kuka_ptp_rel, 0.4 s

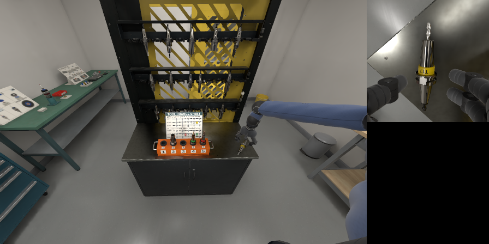R joints 90 63 -111 92 -66 -12 75, 760 -599 89, 13 -13 -98, 73 68 1, 62, tips 0 -43 177, 15 42 178, -15 41 178. Torso joints 863. Base. Camera 142 -21 841, 78 -10 -62, -13 -99 -1

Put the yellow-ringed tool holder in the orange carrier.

PTP_REL {A1 -2.60, A2 -1.17, A3 -1.06, A4 -2.81, A5 3.53, A6 0.05, A7 -1.47}
GRIP(60.9)
SET_thumb({thumb_x 0.0, thumb_y 1.8, thumb_z 0.5})
SET_index({index_x 0.0, index_y -2.0, index_z 0.2})
SET_middle({middle_x 0.0, middle_y -1.0, middle_z 0.0})
